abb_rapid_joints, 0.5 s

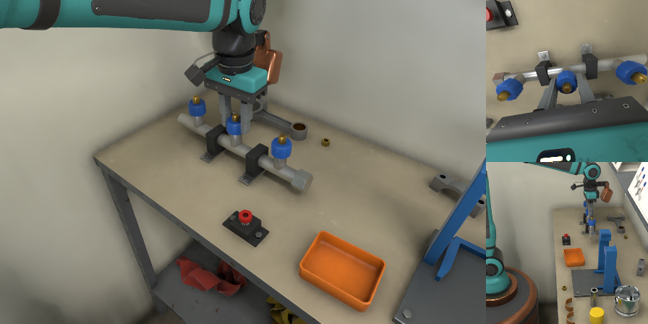R joints 2 -4 112 0 71 4, 602 -14 100, 0 0 -100, 10 99 0, 35. Camera 135 -295 478, 65 37 -66, 49 -87 -1
MoveAbsJ [1.5,-4.0,112.4,0.0,71.4,4.4], vmax, fine, tool0;
g_MoveTo 35.4;

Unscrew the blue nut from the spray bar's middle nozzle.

MoveAbsJ [1.6,-4.1,112.4,0.0,71.7,-68.0], vmax, fine, tool0;
g_MoveTo 0.3;
